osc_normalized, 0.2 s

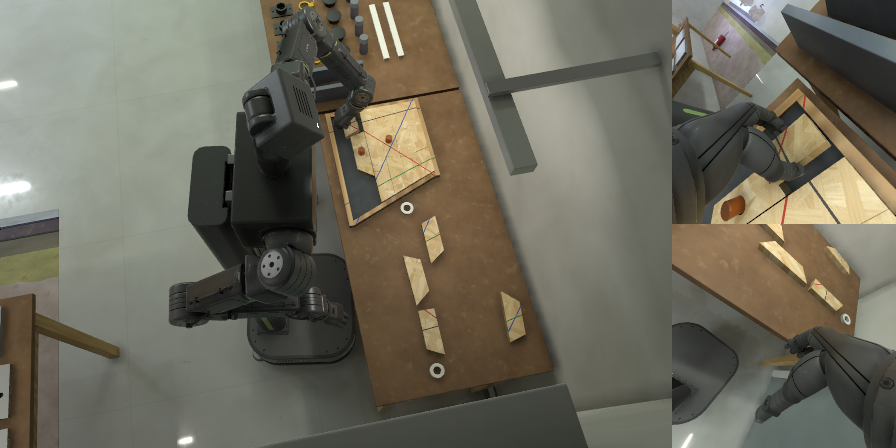R 129 -196 92, -32 0 -95, 95 0 -32, 81, tips 13 -10 103, 18 89 104, 3 90 105, -11 90 102, -24 88 86. L 217 482 38, 27 5 -96, 95 14 27, 43, tips 13 -11 105, 19 -67 105, 5 -66 105, -8 -36 47, -18 -35 42. Base. Camera 193 -544 1645, -2 38 -93, 100 -2 -3

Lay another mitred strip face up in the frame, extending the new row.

[0.000, 0.000, 0.000, 0.000, 0.000, 0.000, -1.00, 0.000, 0.000, 0.000, 0.000, 0.000, 0.000, 0.000, 0.000, 0.000, 0.000, 0.000, 0.000, 0.000, 0.000, 0.000, 0.006, 0.005, -0.024, 0.000, 0.000, 0.000, 0.29, 0.000, 0.000, 0.000, 0.000, 0.000, 0.000, 0.000, 0.000, 0.000, 0.000, 0.000, 0.000, 0.000, 0.000, 0.000, 0.000, 0.000, 0.000]
